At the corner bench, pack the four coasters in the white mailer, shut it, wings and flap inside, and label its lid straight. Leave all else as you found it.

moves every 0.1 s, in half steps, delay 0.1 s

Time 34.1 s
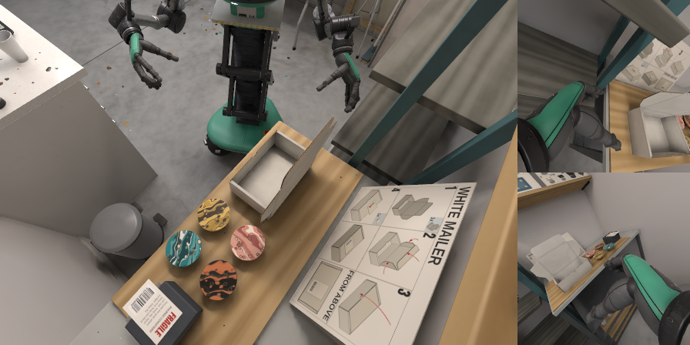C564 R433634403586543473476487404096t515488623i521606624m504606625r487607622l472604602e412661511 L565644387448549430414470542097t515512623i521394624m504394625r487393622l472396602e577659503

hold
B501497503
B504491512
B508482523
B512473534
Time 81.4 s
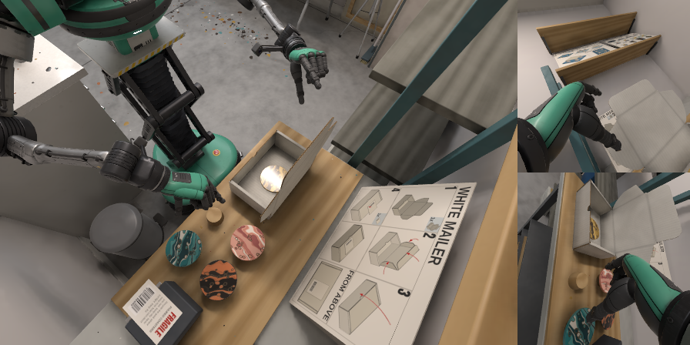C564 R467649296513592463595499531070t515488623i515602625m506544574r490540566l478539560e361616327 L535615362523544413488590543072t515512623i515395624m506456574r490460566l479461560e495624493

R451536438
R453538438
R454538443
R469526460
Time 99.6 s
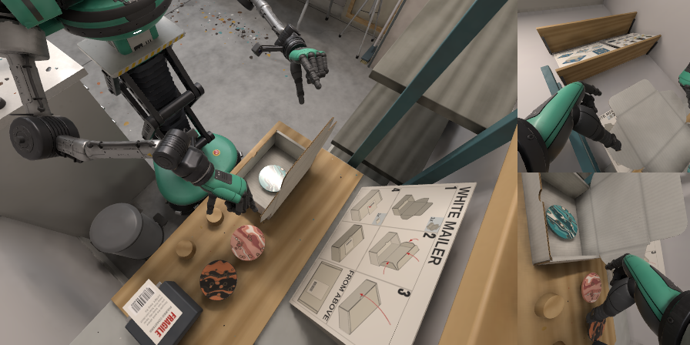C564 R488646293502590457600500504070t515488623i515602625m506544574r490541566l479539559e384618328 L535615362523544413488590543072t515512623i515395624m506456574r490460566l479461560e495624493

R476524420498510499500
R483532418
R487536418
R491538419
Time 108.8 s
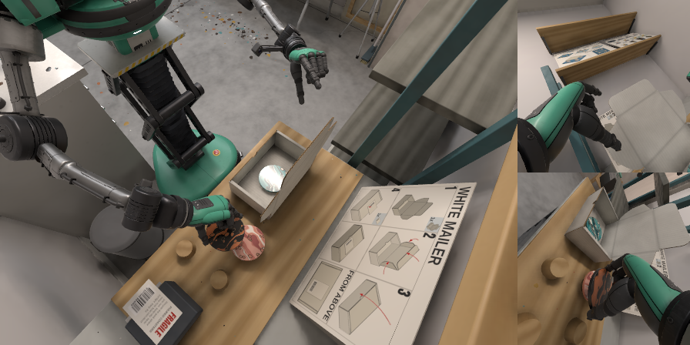C564 R484648286529590467575500567063t516492624i515596626m506545563r490542556l478541551e382613324 L535615362523544413488590543072t515512623i515395624m506456574r490460566l479461560e495624493

R536484571500482500500
R551490582
R562494588
R566496587
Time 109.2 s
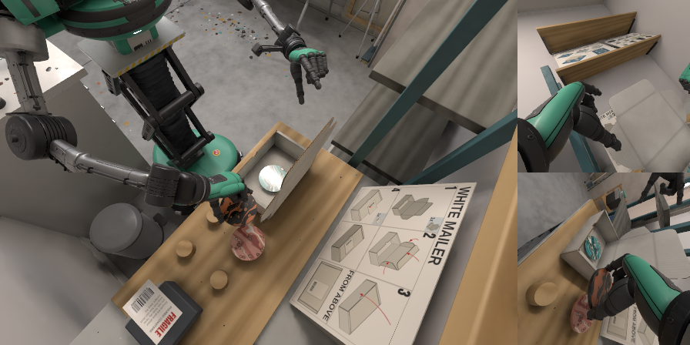C564 R492646301532590470567501574063t516492624i515596626m506545563r490542556l478541551e386614325 L535615362523544413488590543072t515512623i515395624m506456574r490460566l479461560e494624493

R569496586501500498500
R569498586
R567502585
R560520579
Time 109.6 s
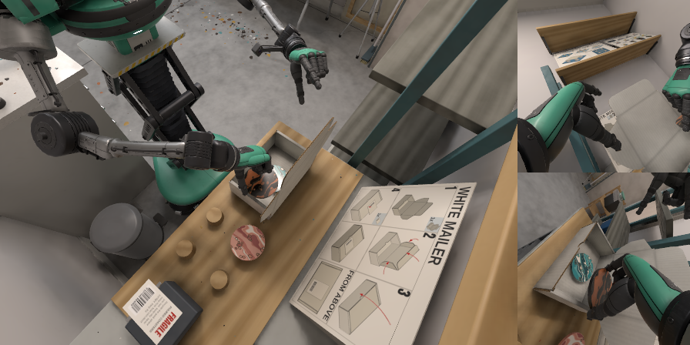C564 R507646319533590470567500574063t516492624i515596626m506545563r490542556l478541551e396616329 L535615362523544413488590543072t515512623i515395624m506456574r490460566l479461560e494624493

R552542567
R532568542
R513584517
R501578503
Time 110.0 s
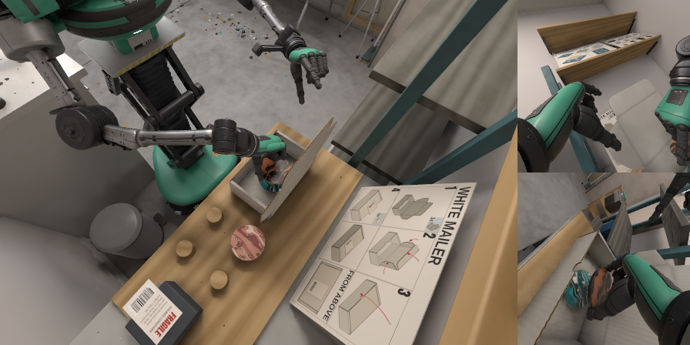C564 R516657331532590470567501574063t516492624i515596626m506545563r490542556l478541551e404618336 L535615362523544413488590543072t515512623i515395624m506456574r490460566l479461560e494624493

R498556499
R498538499
R498528499
R500516500
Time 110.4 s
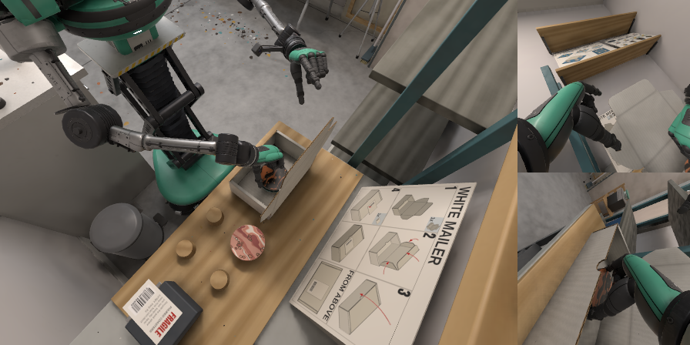C564 R516668331533590470567500574063t516492624i515596626m506545563r490542556l478541551e405622339 L535615362523544413488590543072t515512623i515395624m506456574r490460566l479461560e494624493

hold
Rt499519503i500490502r500501499
hold
hold
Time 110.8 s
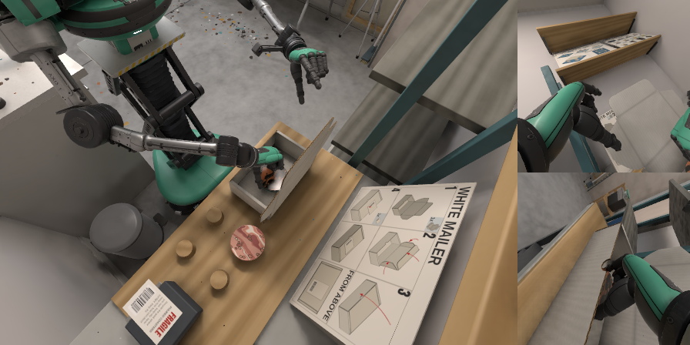C564 R516670331533590470567500574063t515493624i515597626m506545563r490543556l478541551e405622340 L535615362523544413488590543072t515512623i515395624m506456574r490460566l479461560e495624493

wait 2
Rt500516502
Rt500507501i500495501
Rt500499500i500501500
hold
Rt500499500i500502499
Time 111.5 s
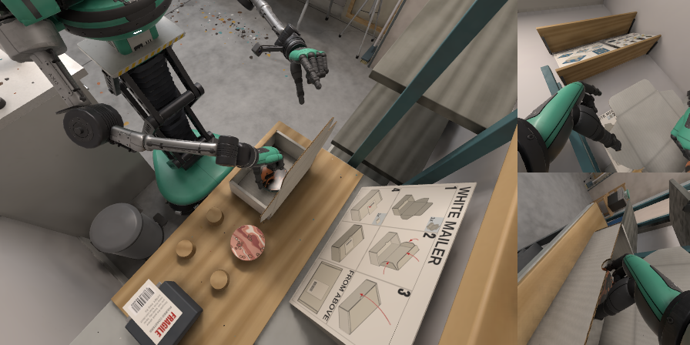C564 R516670331533590470567500574065t515491624i515598626m506545563r490543556l478541551e405622340 L535615362523544413488590543072t515512623i515395624m506456574r490460566l479461560e494624493

Rt500499500i500503499
Rt500498499
Rt500498500i500504499
hold
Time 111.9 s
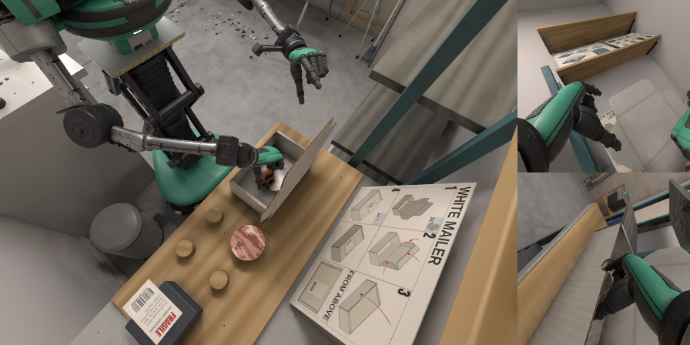C564 R516670331533590470567500574067t515490623i515598626m506545563r490543556l478541551e405622340 L535615362523544413488590543072t515512623i515395624m506456574r490460566l479461560e494624493

Rt500498500m500500502r500499501l500499501
Ri500503499m500499506r500499502l500499504
Ri500503499m500498507r500498506l500499503
Ri500503499m500499507r500499504l501499506
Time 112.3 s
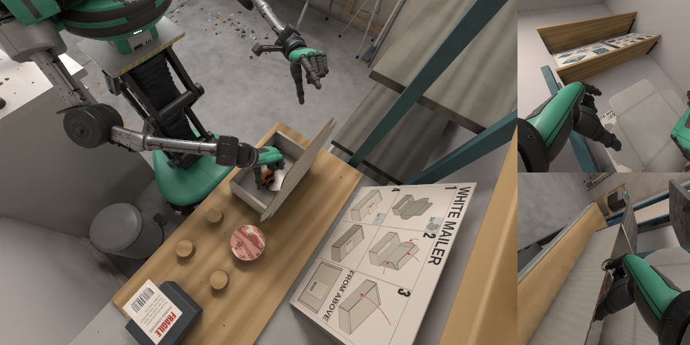C564 R516670331533590470567500574070t515488623i515602625m506544567r490542557l478540553e405622340 L535615362523544413488590543072t515512623i515395624m506456574r490460566l479461560e494624493

Ri500503499m500500505r500498504
Rm500500504r500498503l501499504
R498492499r500499503l500500502
R498480499i500501500
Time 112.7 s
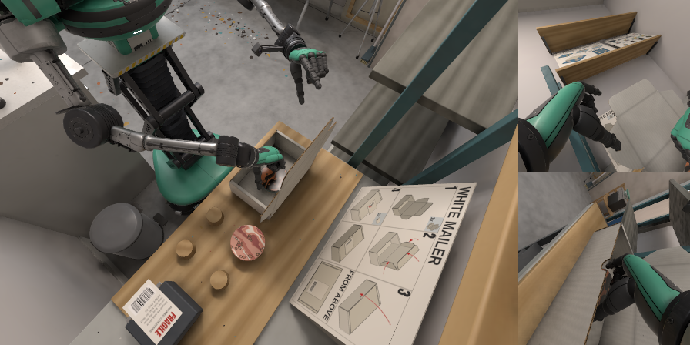C564 R516670331533590470567500574071t515488623i515605624m506543573r490539563l479539559e405622340 L535615362523544413488590543072t515512623i515395624m506456574r490460566l479461560e494624493

R498452499r500500502l500500501
R494416498r500500502e492478472
R486402491502502501500e488472467
R477412480504506501500r500501501
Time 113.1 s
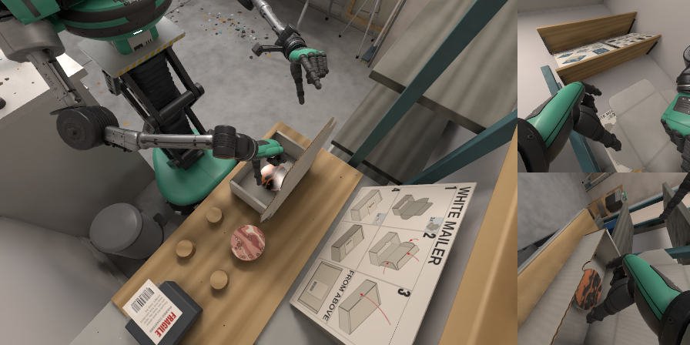C564 R515657331533590470567500574072t515488623i515605624m506543574r490539565l479539560e404620337 L535615362523544413488590543072t515512623i515395624m506456574r490460566l479461560e495624493

R476436471508516502500
R478464470511528504500
R479482468514534502500
R476490465514536502500
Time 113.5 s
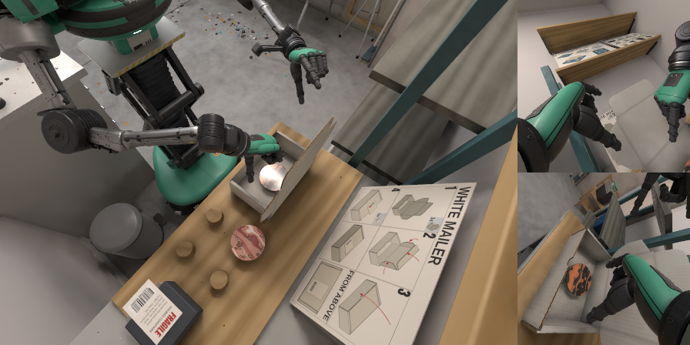C564 R510645325527592471577497564072t515488623i515605624m506543574r490540566l479539560e400617332 L535615362523544413488590543072t515512623i515395624m506456574r490460566l479461560e494624493

R471496459514536502500
R471498459514536502500
R470500457513536504500
R470498457513534504500
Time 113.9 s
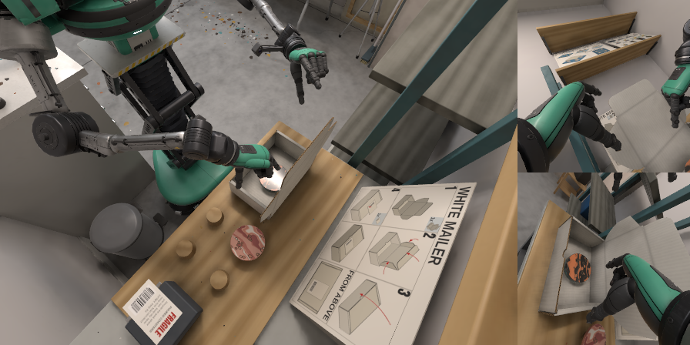C564 R504645317518595475591493541072t515488623i515605624m506543574r490540566l479539560e395618330 L535615362523544413488590543072t515512623i515395624m506456574r490460566l479461560e495624493

R470498457514534502500
R470500457514536502500
R470500457513536504500
R470498457513536504500
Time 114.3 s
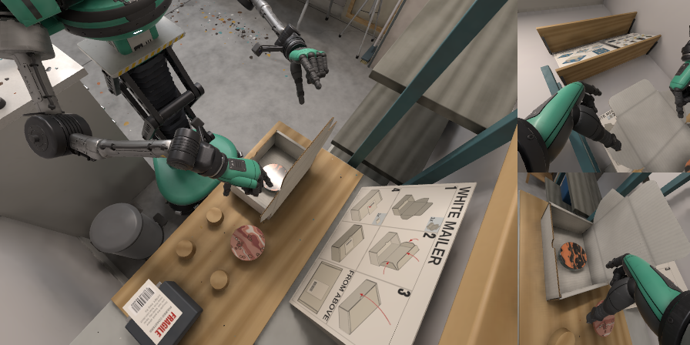C564 R497645306509598483599493512072t515488623i515605624m506543574r490540566l479539560e390618329 L535615362523544413488590543072t515512623i515395624m506456574r490460566l479461560e495624493

R472498457514536502500
R472500457514536502500
R474502458511534504500
R480504460511534504500
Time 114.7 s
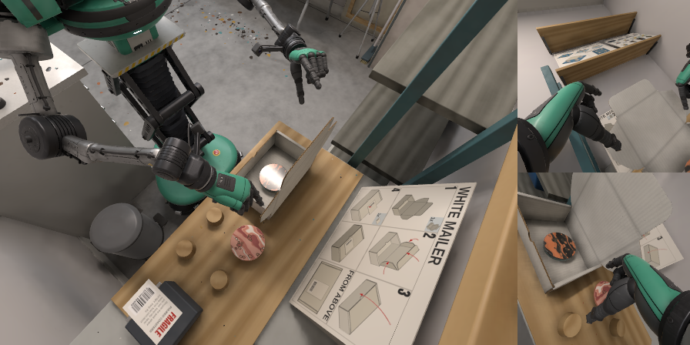C564 R491645299504599490599495488072t515488623i515605624m506543574r490540566l479539560e388618329 L535615362523544413488590543072t515512623i515395624m506456574r490460566l479461560e495624493

R486508460513534504500
R492510460514532502500
R507520454508524502500
R524536445
